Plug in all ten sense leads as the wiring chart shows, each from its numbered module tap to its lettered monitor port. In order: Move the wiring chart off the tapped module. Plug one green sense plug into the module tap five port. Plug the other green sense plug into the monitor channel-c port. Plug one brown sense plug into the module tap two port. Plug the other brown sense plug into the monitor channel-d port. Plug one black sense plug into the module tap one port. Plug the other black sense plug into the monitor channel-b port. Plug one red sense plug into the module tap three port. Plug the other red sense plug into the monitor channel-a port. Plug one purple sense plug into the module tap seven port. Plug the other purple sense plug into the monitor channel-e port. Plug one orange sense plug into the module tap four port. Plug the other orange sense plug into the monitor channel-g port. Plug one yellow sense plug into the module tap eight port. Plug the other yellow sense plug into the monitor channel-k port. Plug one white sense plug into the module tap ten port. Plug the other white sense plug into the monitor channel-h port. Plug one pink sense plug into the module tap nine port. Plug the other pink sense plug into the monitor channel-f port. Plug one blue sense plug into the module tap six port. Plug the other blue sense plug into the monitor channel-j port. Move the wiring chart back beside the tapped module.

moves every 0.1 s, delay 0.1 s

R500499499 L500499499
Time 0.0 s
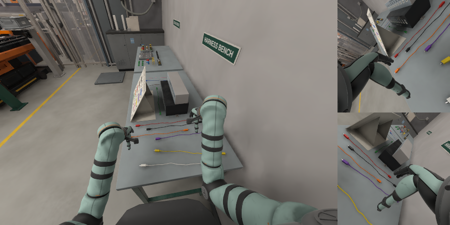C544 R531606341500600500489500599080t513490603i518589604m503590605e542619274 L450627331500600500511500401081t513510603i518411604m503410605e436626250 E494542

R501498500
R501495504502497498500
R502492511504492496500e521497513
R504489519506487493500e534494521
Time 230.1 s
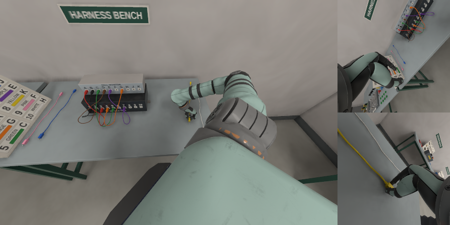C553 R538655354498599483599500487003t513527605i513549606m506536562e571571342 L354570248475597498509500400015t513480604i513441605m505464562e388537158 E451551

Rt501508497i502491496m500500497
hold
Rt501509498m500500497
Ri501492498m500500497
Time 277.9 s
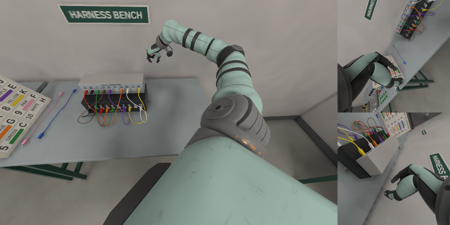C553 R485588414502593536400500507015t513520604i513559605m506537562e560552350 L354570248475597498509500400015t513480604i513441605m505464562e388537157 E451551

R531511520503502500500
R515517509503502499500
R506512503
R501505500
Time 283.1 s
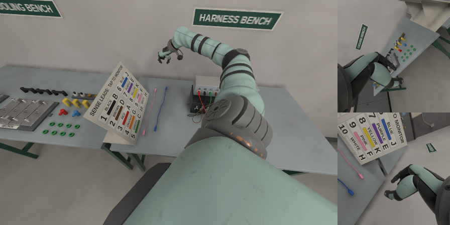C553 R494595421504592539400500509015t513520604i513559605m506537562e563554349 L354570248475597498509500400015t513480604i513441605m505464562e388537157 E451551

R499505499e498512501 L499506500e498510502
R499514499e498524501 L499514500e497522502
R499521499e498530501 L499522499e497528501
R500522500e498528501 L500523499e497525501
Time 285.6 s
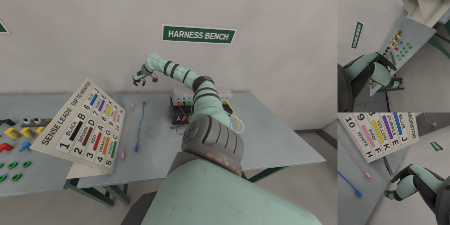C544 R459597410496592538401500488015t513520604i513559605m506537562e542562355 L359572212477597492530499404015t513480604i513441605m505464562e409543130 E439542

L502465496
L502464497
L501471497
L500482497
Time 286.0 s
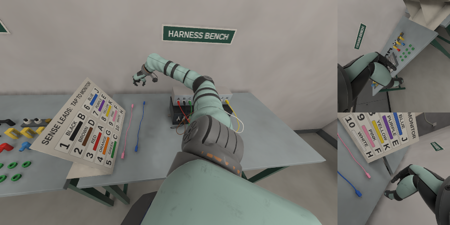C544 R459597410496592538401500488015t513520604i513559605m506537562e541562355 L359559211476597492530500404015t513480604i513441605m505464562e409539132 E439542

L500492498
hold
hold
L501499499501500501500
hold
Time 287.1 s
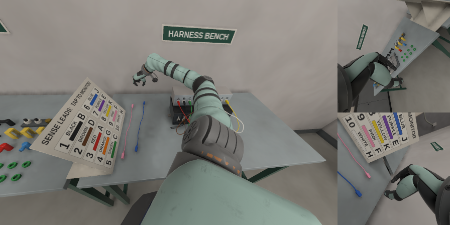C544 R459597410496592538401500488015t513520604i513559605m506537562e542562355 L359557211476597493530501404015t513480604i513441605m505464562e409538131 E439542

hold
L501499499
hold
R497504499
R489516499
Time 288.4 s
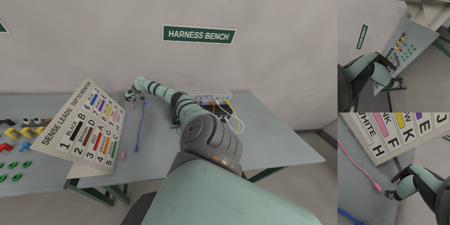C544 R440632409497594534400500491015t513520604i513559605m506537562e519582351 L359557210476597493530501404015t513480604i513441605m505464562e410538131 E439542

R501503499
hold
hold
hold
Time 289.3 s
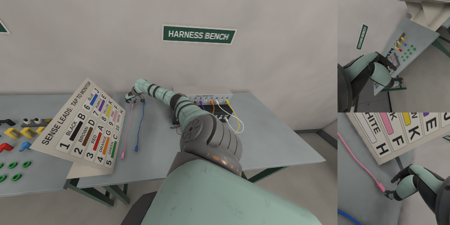C544 R440638410496594534400500491015t513520604i513559605m506537562e517584350 L359557210476597493530501404015t513480604i513441605m505464562e410538131 E439542

R500513499
R501506499
R501502499
hold
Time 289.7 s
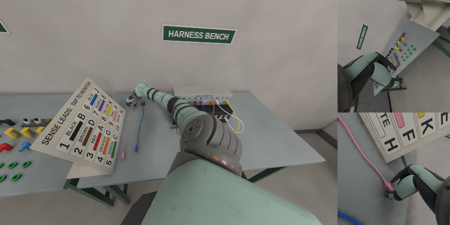C544 R440642410496594535400500491015t513520604i513559605m506537562e515586349 L359557210476597493530501404015t513480604i513441605m505464562e410538131 E439542

R501498499
hold
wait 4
R500498499
hold
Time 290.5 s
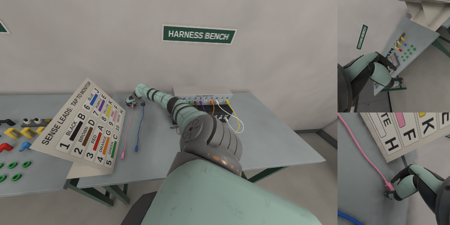C544 R440642410496594535400500491015t513520604i513559605m506537562e515586349 L359557210476597493530501404015t513480604i513441605m505464562e410538131 E439542

hold
hold
R502498499t500504500i500496500
hold
R502498499i500496500
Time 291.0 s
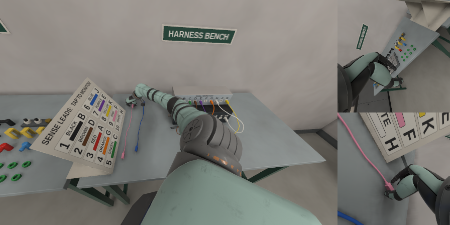C544 R440642410496594535400500491012t513522604i513556605m506537562e515586349 L359557210476597493530501404015t513480604i513441605m505464562e410538131 E439542

Rt500503500i500496500
Rt500503500i500496500
Ri500496500
Rt500503500i500496500
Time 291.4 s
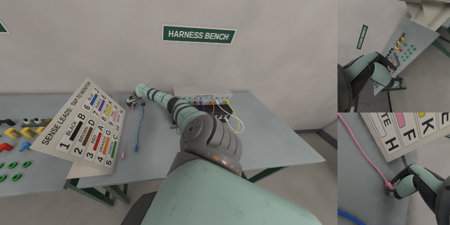C544 R440642410496594535400500491006t513525604i513552605m506537562e515586349 L359557210476597493530501404015t513480604i513441605m505464562e410538131 E439542

R501497499t500503500i500496500
R501489499t500503500i501496500
R501481499t500503500i501495500
R501479499i500497499
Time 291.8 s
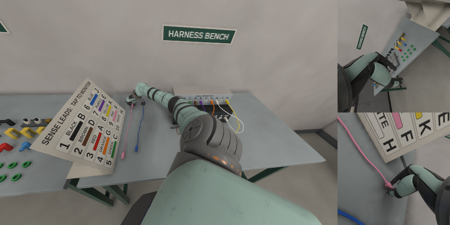C544 R440638410497594535400500491003t513527604i514549606m506537562e517585350 L359557210476597493530501404015t513480604i513441605m505464562e410538131 E439542

R501481499t501506498i501493497m500500497
R501487499t501507498i501493497
Rt500509497i501492497
Rm500500497
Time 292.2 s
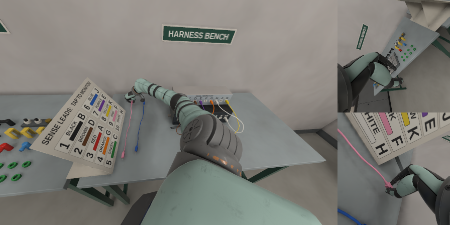C544 R440633410497594535400500491002t513528604i513548605m506537560e518583351 L359557210476597493530501404015t513480604i513441605m505464562e410538131 E439542

hold
Rt501508498m500500497
R501492499501499500500t502512496i502489496m500500497
R501480499502498500500t502514496i502487496
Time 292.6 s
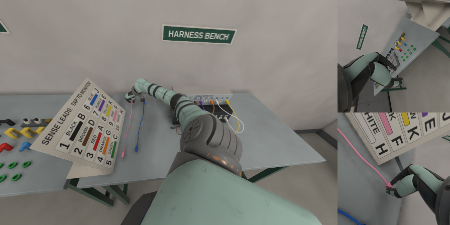C544 R440632410496594535400500490002t513528604i513548605m506537557e519582351 L359557210476597493530501404015t513480604i513441605m505464562e410538131 E439542

R501467499503496500500m500500498
R501456498504494501500i502487495m500500498
R502447498505493501500m500500498
R502441499506493501500
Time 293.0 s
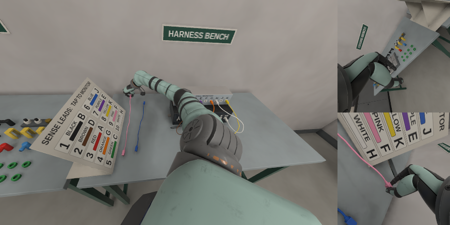C544 R440614409493591541402500482001t513528604i513548605m506537554e524575354 L359557210476597493530501404015t513480604i513441605m505464562e410538131 E439542

R501438499506492501500
R501437498505492502500
R502437498505492502500
R502437499506492502500
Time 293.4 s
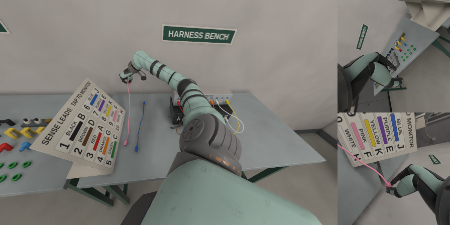C544 R440583409484586548405500469001t513528604i513548605m506537553e525564356 L359557210476597493530501404015t513480604i513441605m505464562e410538131 E439542

R502437500506492502500
R502438502505492502500
R502439501505492502500
R503439496506492503500
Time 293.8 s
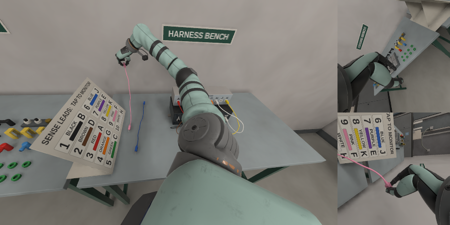C544 R440559410476582552409500458001t513528604i513548605m506537553e521553357 L359557210476597493530501404015t513480604i513441605m505464562e410538131 E439542

R507442486506492503500
R511447472506492503500e513480499
R514452462506492503500e521482499
R515455458505491504500
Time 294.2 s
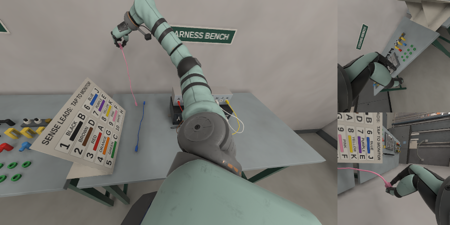C544 R444536400466575556415501447001t513528604i513548605m506537553e526543357 L359557210476597493530501404015t513480604i513441605m505464562e410538131 E439542

R514456457504491504500
R513457457504492503500
R513458457504492503500
R514458456504491504500
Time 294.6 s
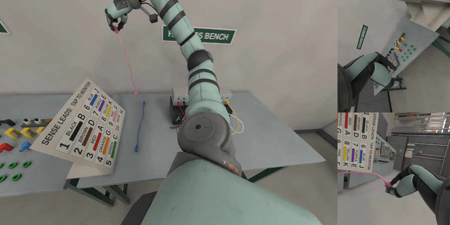C544 R450516381455569557422501437001t513528604i513548605m506537553e533536355 L359558211476597493530501404015t513480604i513441605m505464562e409538132 E439542

R514457456504491504500
R514457457504492504500
R514459460503492504500
R512464464503493504500
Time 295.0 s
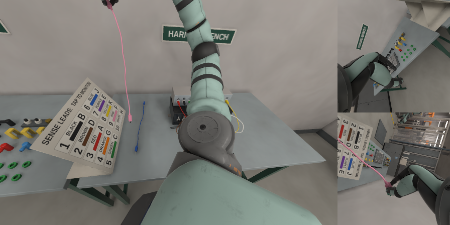C544 R455498363444562555430501428001t513528604i513548605m506537553e534528353 L359557211476597493530501404015t513480604i513441605m505464562e409538132 E439542

R509471470502494504500
R507478478501495503500
R505485486501497501500
hold
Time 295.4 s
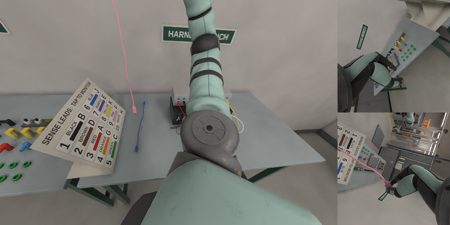C544 R458488352438558553436501424001t513528604i513548605m506537553e531524352 L358558211476597493530501404015t513480604i513441605m505464562e409538132 E439542

R501498498
hold
hold
hold
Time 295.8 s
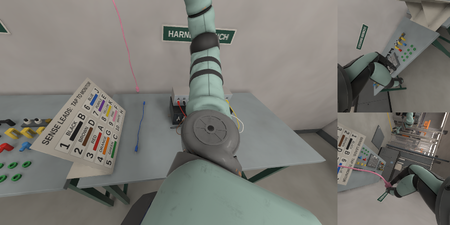C544 R458488352438558553436501423001t513528604i513548605m506537553e531524352 L359558211476597493530501404015t513480604i513441605m505464562e409538132 E439542

B496496499
B489490496
R506498501500500501500 B481485494
B474479492
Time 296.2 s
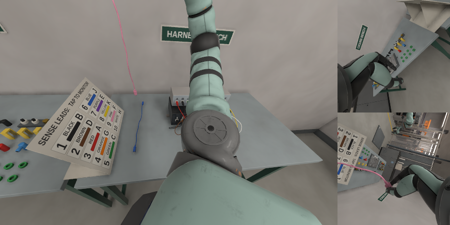C544 R459488352438558553436501424001t513528604i513548605m506537553e532524352 L360558211476597493530501404015t513480604i513441605m505464562e411538131 E439542

R510498501 B467473490
B461469488
B457465486
B454462485
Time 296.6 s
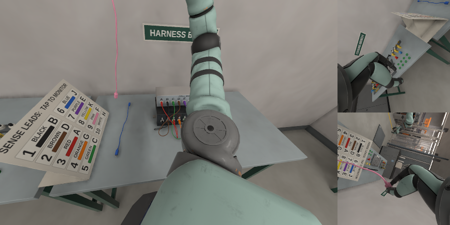C544 R459487352438558553436500423001t513528604i513548605m506537553e532524352 L359557210476597493530501404015t513480604i513441605m505464562e410538131 E439542

B450460484
B448459484
B448458484
B449459484
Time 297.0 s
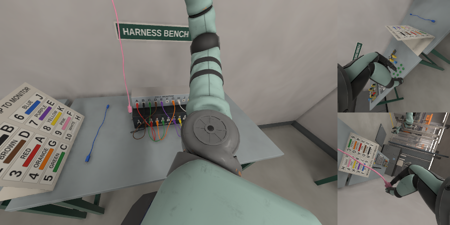C544 R459487352438558553436500423001t513528604i513548605m506537553e527524351 L359557210476597493530501404015t513480604i513441605m505464562e406538130 E439542

B451460484
B454462485
B458466487
B463470489
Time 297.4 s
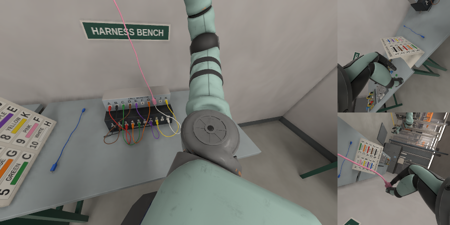C544 R458488353438558552436500423001t513528604i513548605m506537553e527524351 L358557211475597493530500404015t513480604i513441605m505464562e406538130 E439542

B469475490
B476480492
B483486495
B490492497
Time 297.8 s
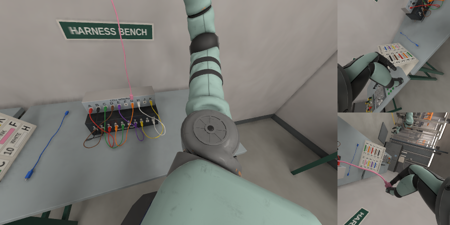C544 R458488352437558552436500423001t513528604i513548605m506537553e529524352 L358557210475597493530501404015t513480604i513441605m505464562e407538131 E439542

hold
hold
hold
hold
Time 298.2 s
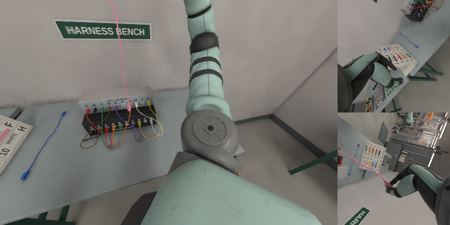C544 R458488352438558553436500423001t513528604i513548605m506537553e532524352 L358558211476597493530501404015t513480604i513441605m505464562e410538132 E439542

hold
hold
hold
hold
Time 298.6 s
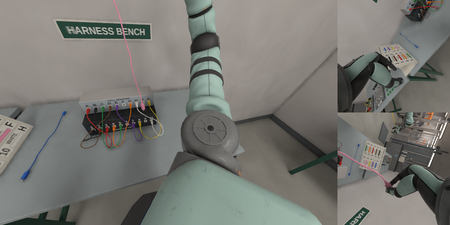C544 R458488352438558553436500423001t513528604i513548605m506537553e531524352 L358557211476597493530501404015t513480604i513441605m505464562e409538132 E439542

hold
E502501
E518506
R503498499 E544514
